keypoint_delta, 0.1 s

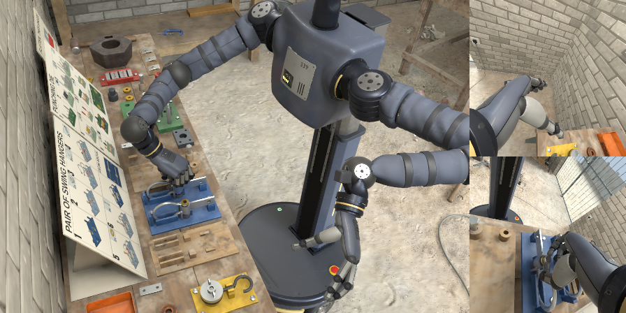R -142 965 896, -1 100 0, 98 1 -20, 6, tips 17 31 107, 18 61 108, 6 43 74, -10 41 66, -21 39 60. L 182 778 488, -73 61 -31, -49 -16 86, 96, tips 15 12 123, 21 -106 124, 4 -106 125, -13 -107 122, -28 -104 102. Base. Camera 1025, 2 69 72, 100 -3 0

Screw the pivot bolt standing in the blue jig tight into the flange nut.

R499501500509500507491500495t501505497i502492496m500500497r500500497l500500498 L500500501 B500500500
